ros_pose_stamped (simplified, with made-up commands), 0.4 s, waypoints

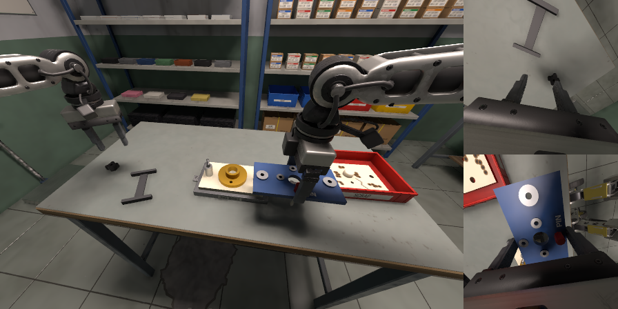R 365 -140 127, 0 0 -100, -99 12 0, 95. L 499 374 121, 0 0 -100, -42 91 0, 52. Base. Head 1 40. Camera 125 2 399, 76 2 -64, 2 -100 0
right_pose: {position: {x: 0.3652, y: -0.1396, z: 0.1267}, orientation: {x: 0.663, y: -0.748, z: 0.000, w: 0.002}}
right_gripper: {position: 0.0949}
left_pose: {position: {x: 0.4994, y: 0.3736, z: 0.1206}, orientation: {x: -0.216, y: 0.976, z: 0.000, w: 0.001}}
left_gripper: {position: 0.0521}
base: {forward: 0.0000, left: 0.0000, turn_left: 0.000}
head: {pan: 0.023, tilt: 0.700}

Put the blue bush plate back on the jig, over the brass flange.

right_pose: {position: {x: 0.4115, y: -0.0633, z: 0.1293}, orientation: {x: 0.663, y: -0.748, z: 0.000, w: -0.001}}
right_gripper: {position: 0.0843}
left_pose: {position: {x: 0.5056, y: 0.4288, z: 0.0609}, orientation: {x: -0.533, y: 0.846, z: -0.001, w: 0.000}}
base: {forward: -0.0001, left: 0.0000, turn_left: 0.000}
